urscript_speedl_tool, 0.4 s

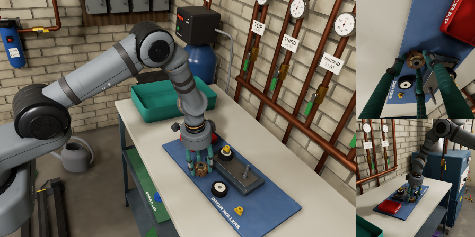R 129 715 701, 20 98 8, -11 -6 99, 56. Base. Camera 1602, 4 58 81, 100 -7 0

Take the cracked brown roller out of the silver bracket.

speedl(in_tool([-0.001, -0.002, 0.000, 0.00, 0.00, 0.00]), a=5)
rq_move(124)
set_base([0.000, 0.000, 0.000])
